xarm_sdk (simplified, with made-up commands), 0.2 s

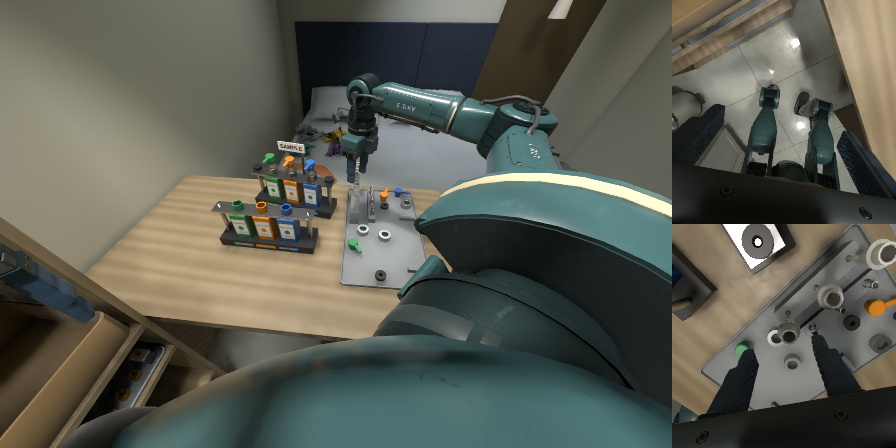R 437 -494 194, 0 1 -100, 17 -98 -1, 53. L 334 112 331, 0 0 -100, 0 -100 0, 110. Base. Head -45 45. Camera 87 -58 544, 50 -50 -71, -71 -71 0
right.set_servo_cartesian([437.1, -493.5, 194.3, -179.6, -0.3, 10.0])
right.set_gripper_position(411)
left.set_servo_cartesian([334.1, 112.2, 330.6, 179.9, -0.1, 0.0])
left.set_gripper_position(850)
base.move(0.0, 0.0, 0.0)
head.move(-45.1, 44.9)

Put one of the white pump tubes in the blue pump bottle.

right.set_servo_cartesian([437.4, -497.4, 182.3, -180.0, -0.6, 10.0])
right.set_gripper_position(272)
left.set_servo_cartesian([334.4, 112.1, 330.8, 179.9, -0.1, 0.0])
base.move(0.1, 0.0, 0.0)
head.move(-44.9, 44.9)
